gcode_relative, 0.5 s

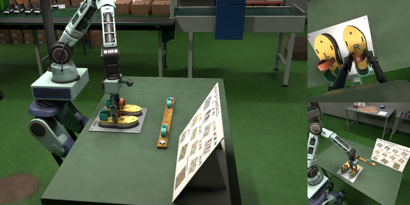R 351 -239 884, 0 0 -100, 0 -100 0, 44. Base. Camera 719 -1611 1616, -12 89 -43, 99 13 -3

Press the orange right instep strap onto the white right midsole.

G91 G1 X0.3 Y-0.1 Z-15.3 A-0.2 B0.2 C0.0 S34.4
